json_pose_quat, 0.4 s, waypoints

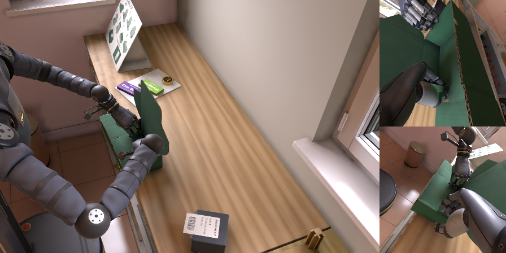R 477 -129 906, 2 2 -100, -6 100 2, 27, tips 15 24 125, 21 70 125, 4 64 120, -12 70 122, -27 72 109. L 495 94 838, 34 -1 -94, -40 91 -15, 0, tips 13 -38 123, 19 -51 125, 4 -51 125, -13 -51 122, -28 -51 110. Base. Camera 281 -1020 1945, 29 67 -69, 93 -37 4
{"right": {"position": [0.477, -0.129, 0.906], "rotation": [0.008, -0.032, 0.999, 0.011], "gripper": 0.027, "thumb": [0.015, 0.024, 0.125], "index": [0.021, 0.070, 0.125], "middle": [0.004, 0.064, 0.120], "ring": [-0.012, 0.070, 0.122], "little": [-0.027, 0.072, 0.109]}, "left": {"position": [0.495, 0.094, 0.838], "rotation": [0.166, -0.212, 0.962, -0.040], "gripper": 0.000, "thumb": [0.013, -0.038, 0.123], "index": [0.019, -0.051, 0.125], "middle": [0.004, -0.051, 0.125], "ring": [-0.013, -0.051, 0.122], "little": [-0.028, -0.051, 0.110]}, "base": [0.000, 0.000, 0.000]}

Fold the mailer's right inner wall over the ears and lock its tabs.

{"right": {"position": [0.480, -0.135, 0.885], "rotation": [-0.002, -0.030, 1.000, -0.003], "gripper": 0.040, "thumb": [0.015, 0.020, 0.125], "index": [0.021, 0.073, 0.125], "middle": [0.002, 0.083, 0.129], "ring": [-0.012, 0.074, 0.122], "little": [-0.027, 0.076, 0.109]}, "left": {"position": [0.494, 0.097, 0.821], "rotation": [0.153, -0.216, 0.964, -0.034], "thumb": [0.016, -0.051, 0.119], "index": [0.019, -0.042, 0.122], "middle": [0.004, -0.047, 0.122], "ring": [-0.012, -0.048, 0.121], "little": [-0.028, -0.049, 0.109]}}
